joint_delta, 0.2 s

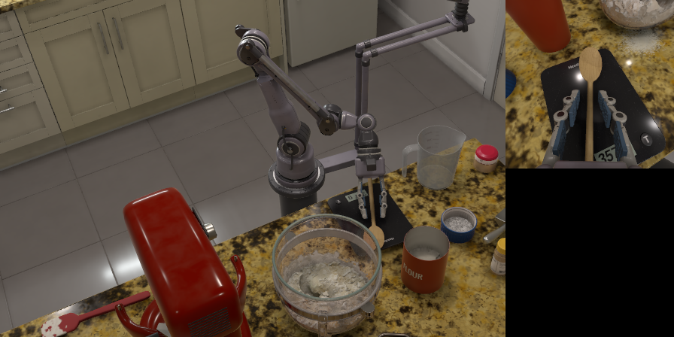R joints -59 -17 138 -41 80 -96, 259 128 950, 65 -19 -74, -35 -94 -6, 36. Camera 1372 -409 2345, -70 14 -70, 29 95 -9

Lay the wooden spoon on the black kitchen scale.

R496465452500502503540
